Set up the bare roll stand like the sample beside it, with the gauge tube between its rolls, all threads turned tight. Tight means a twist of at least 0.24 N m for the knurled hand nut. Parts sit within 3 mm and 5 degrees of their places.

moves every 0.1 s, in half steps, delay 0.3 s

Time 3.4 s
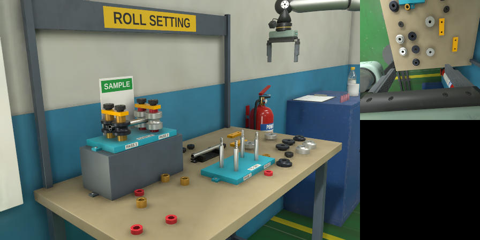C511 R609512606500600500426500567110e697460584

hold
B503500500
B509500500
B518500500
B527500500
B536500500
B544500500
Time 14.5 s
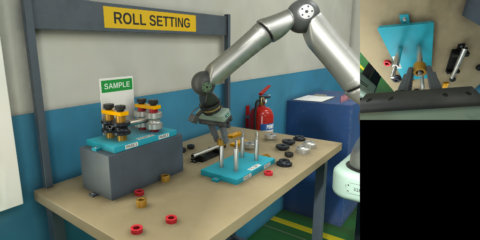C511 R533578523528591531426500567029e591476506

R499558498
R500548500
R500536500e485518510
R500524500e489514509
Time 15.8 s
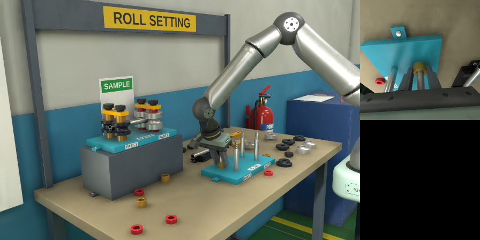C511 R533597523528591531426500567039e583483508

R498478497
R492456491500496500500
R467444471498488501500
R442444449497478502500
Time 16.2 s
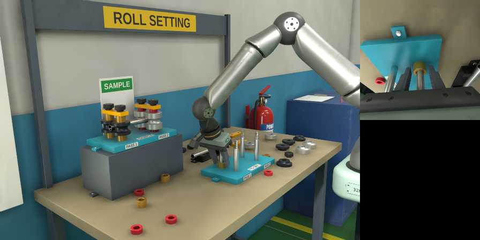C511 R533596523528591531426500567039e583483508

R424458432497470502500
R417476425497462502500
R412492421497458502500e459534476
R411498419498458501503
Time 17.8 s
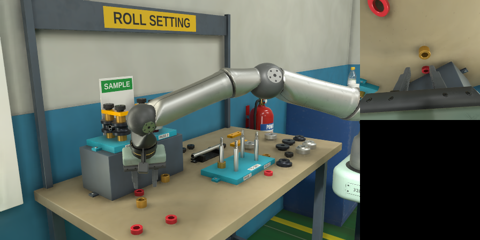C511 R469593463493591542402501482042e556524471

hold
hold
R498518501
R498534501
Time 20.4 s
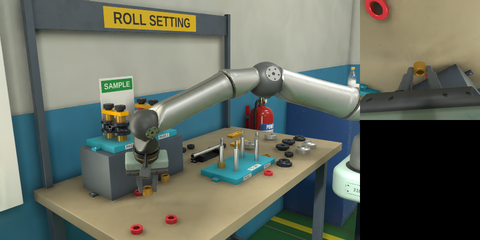C511 R476591469495591541400499491029e559512479

R599454562496544498500e556422550
R600456564499544498500e560428545
R599458562501542497500e563434536
R601458561502542496500e564440530
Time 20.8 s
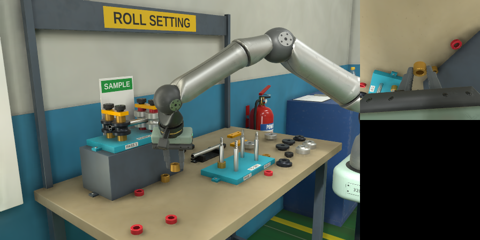C511 R498580482507593537402499521029e572492490

R600460564502542496500
R600464564504540495500
R600468564504536495500
R593478560502526496500
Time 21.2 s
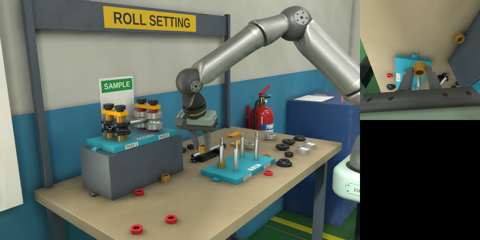C511 R519571497520592534414500550029e586477497

R580486551502514499500
R554500537502506499500
R533512522
R515512512
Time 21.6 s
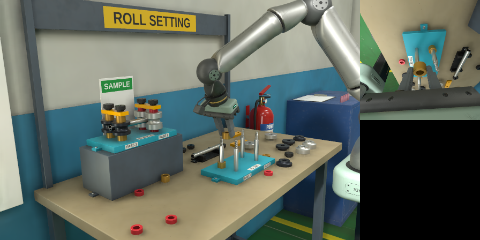C511 R540566510528591531425500566029e601468499

hold
hold
hold
R499508498
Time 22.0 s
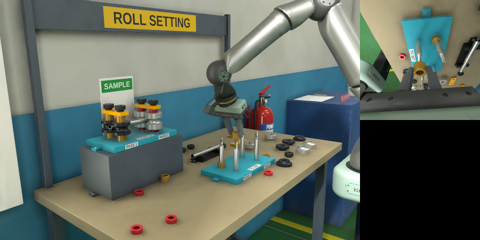C511 R544568513528591531426500567029e604467500

R499520498
R500530500
R500536500
R500534500
R500528500
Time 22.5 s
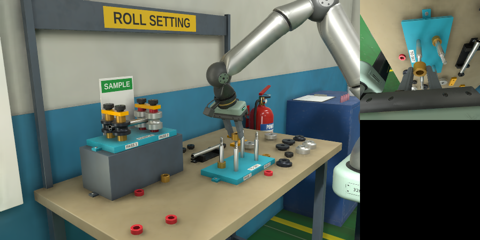C511 R544571513529591531426500567029e602468500

R502532499e484512512
R500542500
R500554500
R499560498
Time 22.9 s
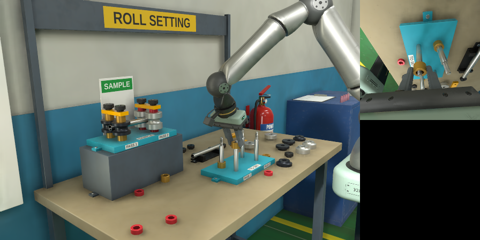C511 R544578513529590532426500567029e598470502

R500556500
R500548500
R500534500
R499522498
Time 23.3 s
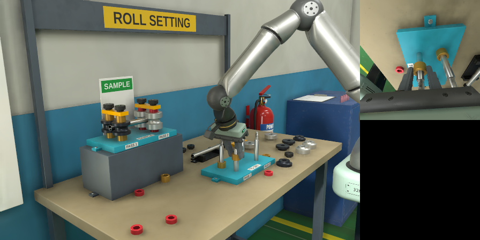C511 R544590513529590532426500567029e591475503

R500510500
hold
hold
R500500500500500500510
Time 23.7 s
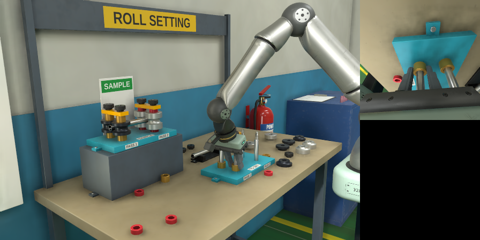C511 R544597513529591532426500567029e588478504

R500500500500500500509
hold
hold
R499496498
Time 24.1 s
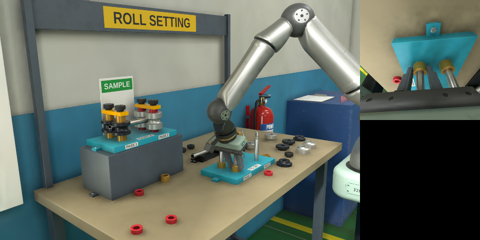C511 R544597513528591531426500567039e588478504

R498476497
R492454488
R472444463500496500500
R450444437500494500500e496500479
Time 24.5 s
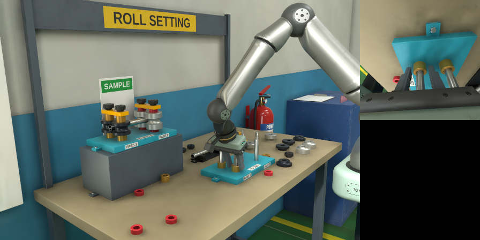C511 R544595513529591531426500567038e589477503

R436458418500492500500e475514476
R430476409500490500500
R426492403500488500500
R426500403500488500503
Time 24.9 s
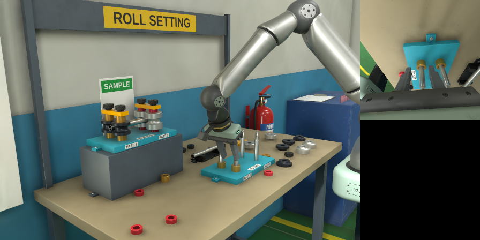C511 R536585503527591532423500564038e590475500

R425504405500488500500
R425508405500488500500
R427512404500488500500e444566450
R427516404500488500500e447576446
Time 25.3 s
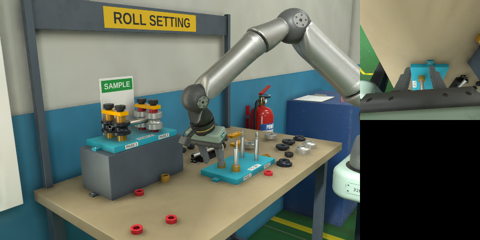C511 R518583478524591535417500556041e577486489

R426522407498488501500
R429526408501490502500
R435530416501494502500
R445534428
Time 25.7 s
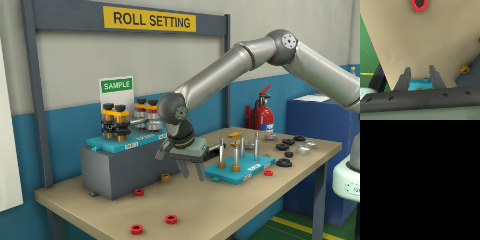C511 R502586457521591537413501549041e565503475

R464532454499498503500
R478530473
R489516490
hold
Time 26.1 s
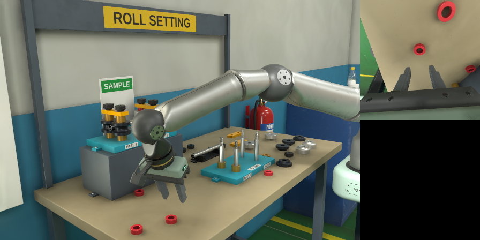C511 R491593441520590538411501546041e558524460

hold
R500500500
R500504500
R500520500
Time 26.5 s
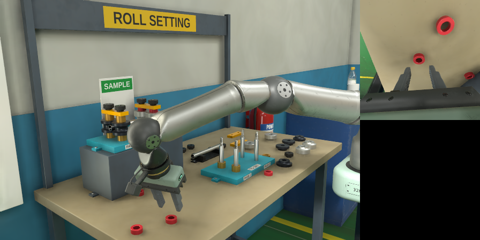C511 R489595440519591538411500546041e558528458

R500538500
R500540500501498497500
R502530499
R502516499500500500500
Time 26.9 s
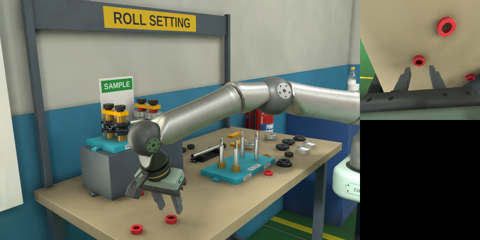C511 R489600440519591538411500546041e558530458

R500504500
hold
R500500500500500500460
hold
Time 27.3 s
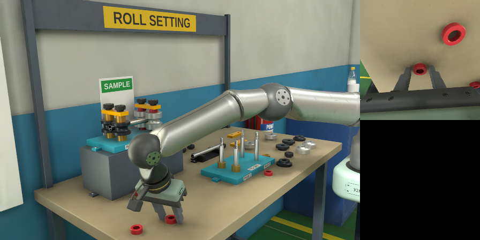C511 R490604440520590538411500545041e557532457

hold
hold
hold
hold
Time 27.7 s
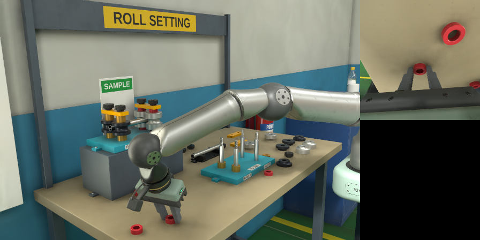C511 R490604440520590538411501545029e557532457

R504480507
R514460517
R532446543498502501500
R552444567500504500500e526382578
R565444580500506500500
R569450582499508498500
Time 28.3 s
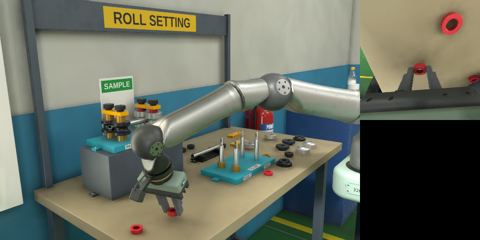C511 R493597444519591538411500546029e559520463

R570454584499508498500
R569456586499508498500
R570458588501510497500
R570460588502510499500
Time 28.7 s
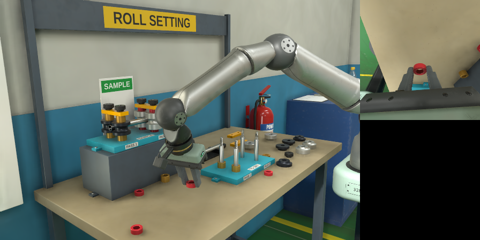C511 R508585463521591536413500550029e569495480

R570462588500508500500e566438548
R570462588499508498500
R571464590501510497500
R572466587502510499500
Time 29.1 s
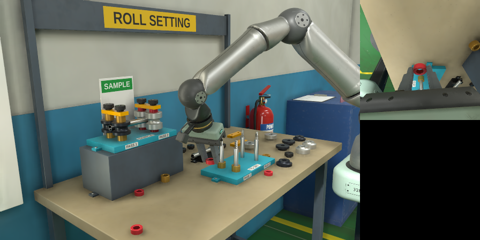C511 R523576482523591535417500556029e583479491

R571468590500508500500
R571470590499508498500
R571472590501508497500
R573476589502508499500
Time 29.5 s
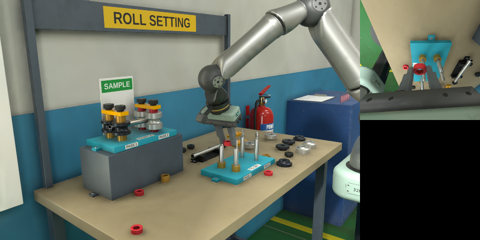C511 R537570500526591533420500561029e595471496

R573482589502508499500
R571488590e553482509
R564500582500502500500
R555514567500502500500
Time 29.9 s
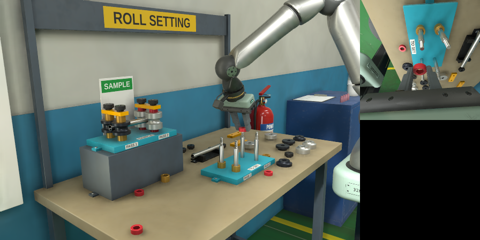C511 R555564523528590532425501566029e614462499

R535526544
R517530523
R505518508
R501506502
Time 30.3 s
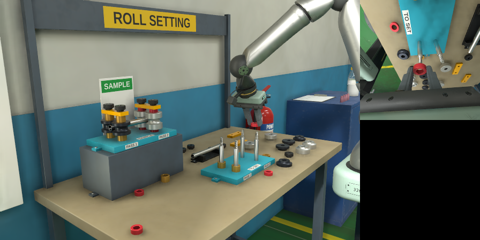C511 R566566538529591531426501567029e620460501

hold
hold
R498508501
R500520500
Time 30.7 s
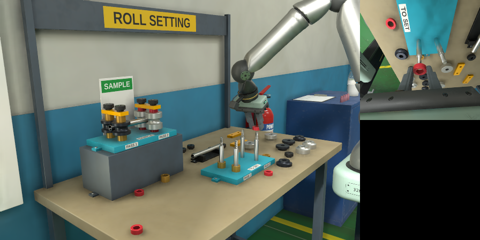C511 R567569539529590531426501567029e619461502

R500530500
R500536500
R500534500
R500528500
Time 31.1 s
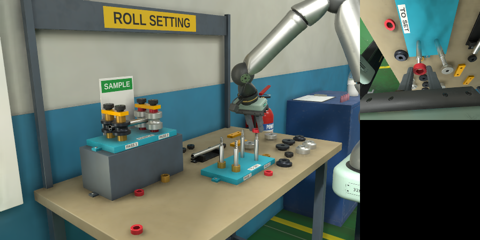C511 R567573539529590531426501567029e617462503

R499532498
R500542500
R498554501
R497560499e464524525
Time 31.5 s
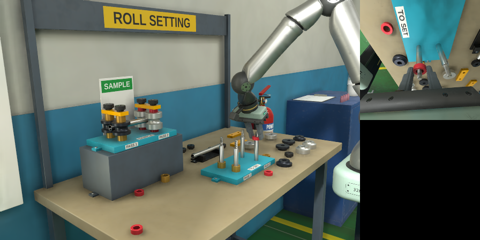C511 R567580539529590531426501567029e612464505

R497558499e466524524
R497548499e469522518
R499534498e477516512
R498524501
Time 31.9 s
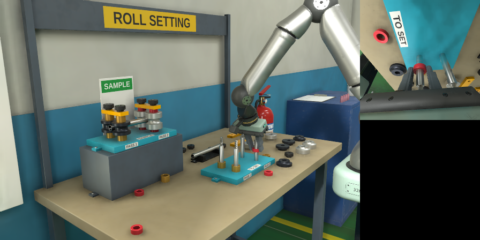C511 R567593539529590531426501567029e605469510

hold
R497502499
hold
hold
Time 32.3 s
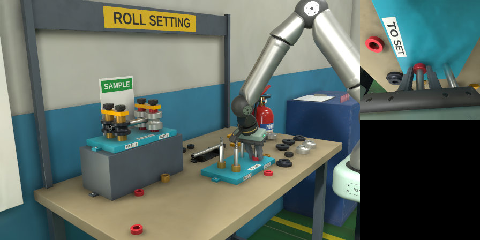C511 R567599539529590531426501567029e601471512

R499500498501500502510
R499500498501500502509
R500498500
hold
R500486500
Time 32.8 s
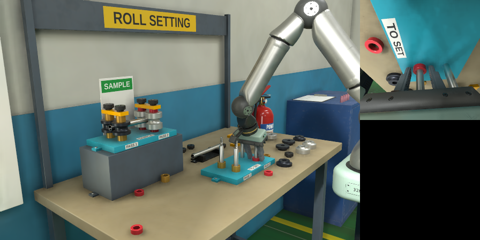C511 R567599539529590532426500567038e601471512

R500460500
R501432502
R500408500
R501394497
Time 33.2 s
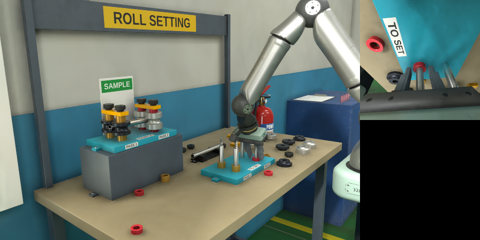C511 R567594539529590532426500567038e604469511

R502388492500498500500
R504404476499496498500
R508434452499494498500
R512478433500494500500
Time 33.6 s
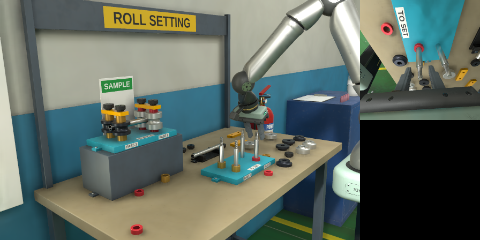C511 R567572538528591532425500566038e618461502

R516526421500492500500
R514564425500490500500
R510590441500490500500
R507598462500492500500e439522527
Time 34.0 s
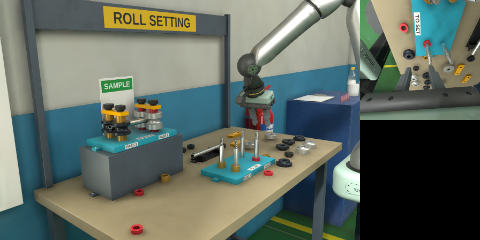C511 R570566525526591533422500562038e625458494

R503594479500494500500
R501576490
R501556494498498501500
R502536499
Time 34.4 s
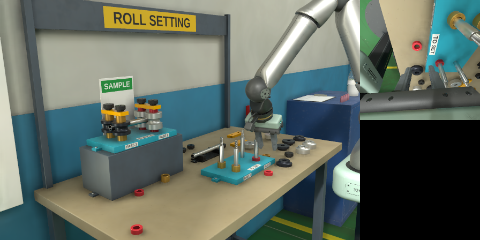C511 R572587515525590535418500557038e613462498

hold
hold
hold
hold
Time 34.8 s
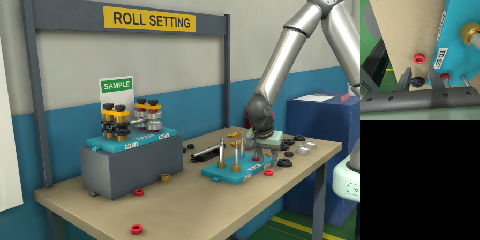C511 R572595515524591535417500556038e606466501

R500522500
R501540502
R501540502
R502530499500500500500
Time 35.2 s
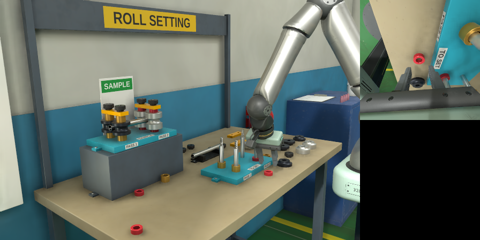C511 R572595515524591535417500557038e606465501

R500516500
hold
hold
R499500498500500500462
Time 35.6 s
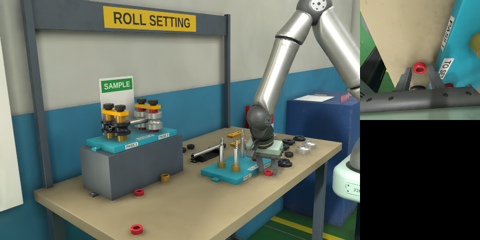C511 R572604515524591535418500557038e599470502

hold
R500500500
hold
hold
hold
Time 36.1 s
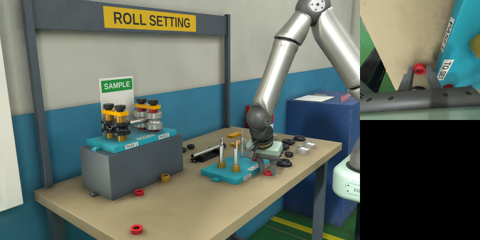C511 R572604515524591535418500557028e598470502

R500474500
R499442503500502500500
R496412512500506500500
R489392524500508500500
R482390542500508500500
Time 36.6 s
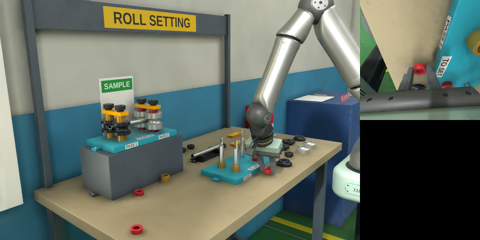C511 R572597515524591535418500557028e604467501

R473398562500510500500
R461418584501510497500e516498518
R455438597501508497500e489508535
R456468599502508499500e473516543
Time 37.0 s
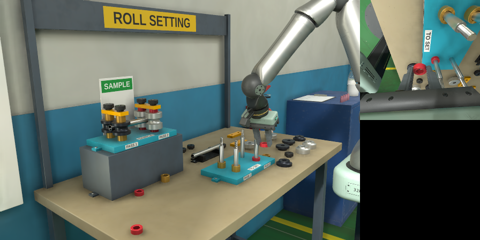C511 R568574524526591533422500562028e619460497

R460492590501506502500
R472514563
R484526534
R494520513
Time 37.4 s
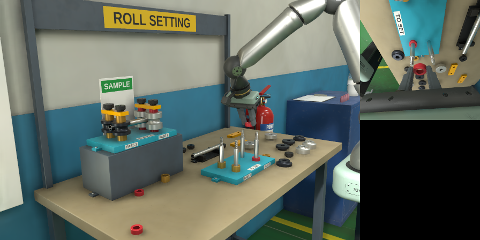C511 R559565542529591531425501567028e617462504

hold
hold
hold
R499510498
